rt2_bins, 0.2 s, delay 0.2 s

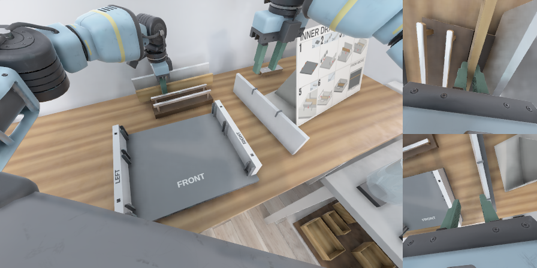R 632 -63 213, 0 0 -100, 54 -84 0, 40. L 677 277 52, -1 0 -100, 81 58 -1, 12. Base. Head 13 53. Camera 202 16 437, 59 13 -80, 22 -98 0

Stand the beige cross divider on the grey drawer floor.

0 128 128 128 128 128 128 163 128 128 141 128 128 128 254 128 128 128 128 128
